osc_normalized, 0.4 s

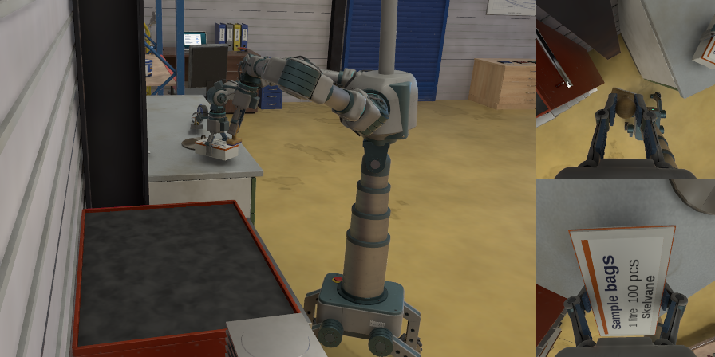R 618 -44 883, -1 0 -100, -34 -94 0, 83. L 465 242 1061, 28 0 -96, 0 -100 0, 27. Base. Camera -58 1981 1541, 21 -92 -34, -97 -24 4

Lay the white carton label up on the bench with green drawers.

[0.000, -0.003, -0.158, 0.000, 0.000, 0.000, -0.62, 0.000, 0.000, 0.000, 0.000, 0.000, 0.000, 1.00, 0.000, 0.000, 0.000]
